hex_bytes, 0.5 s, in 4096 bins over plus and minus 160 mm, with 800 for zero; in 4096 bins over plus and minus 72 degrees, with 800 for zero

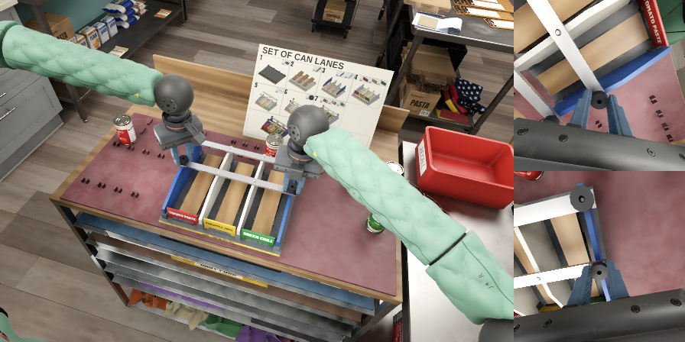R 139 643 515, 0 100 0, 97 0 -25, 24. L -156 643 598, 0 100 0, -86 0 -52, 25. Camera 756, 5 75 66, 100 -7 0

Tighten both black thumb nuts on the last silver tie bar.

7FD80280C7FD80CE58D3C7FC8058018007F6E64D36
